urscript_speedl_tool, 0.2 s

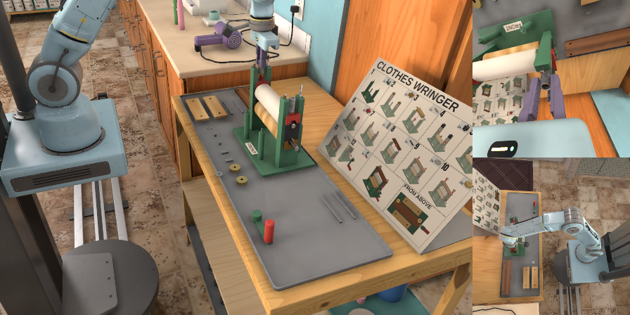R 69 409 1036, 0 100 0, -33 0 94, 17. Base. Camera 644, 0 58 81, 100 -1 0

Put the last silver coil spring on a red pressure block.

speedl(in_tool([-0.002, 0.000, 0.050, 0.00, 0.00, 0.00]), a=5)
rq_move(230)
set_base([0.000, 0.000, 0.00])
